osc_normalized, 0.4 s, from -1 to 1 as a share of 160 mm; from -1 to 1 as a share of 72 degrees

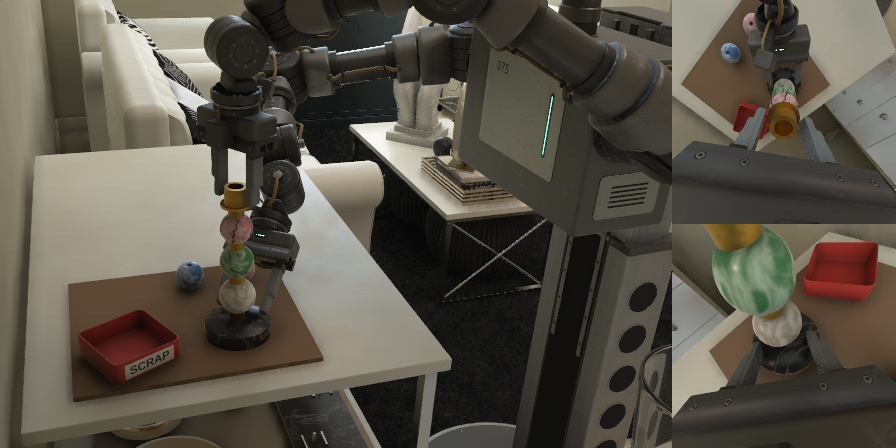R 593 -8 851, 49 60 -63, 78 -63 0, 62. L 605 9 1048, 1 0 -100, -55 84 0, 50. Base. Camera 852 989 1483, -34 -83 -43, -93 36 4

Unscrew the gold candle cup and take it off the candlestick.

[0.000, 0.000, 0.000, 0.000, 0.000, 0.000, -0.12, 0.013, 0.005, -0.002, 0.000, 0.000, 0.000, 0.58, 0.000, 0.000, 0.000]
